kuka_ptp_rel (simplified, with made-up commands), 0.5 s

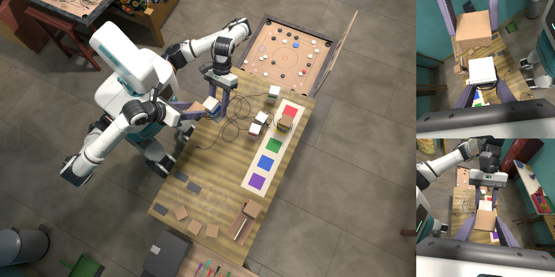R joints 143 30 -86 91 -43 71 -19, 365 41 494, 24 65 -72, 96 -5 28, 56. L joints 114 50 -62 106 -61 93 -24, 395 122 389, 26 -50 -83, -96 0 -30, 51. Torso joints 333. Base. Camera 719 -214 1416, -26 20 -95, 77 64 -7

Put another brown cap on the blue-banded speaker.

R: PTP_REL {A1 -0.71, A2 -8.80, A3 -0.74, A4 -4.89, A5 -0.11, A6 -3.47, A7 -1.20}
R: GRIP(53.8)
L: PTP_REL {A1 0.05, A2 -0.11, A3 -0.02, A4 -0.11, A5 -0.01, A6 0.04, A7 0.01}
L: GRIP(41.3)
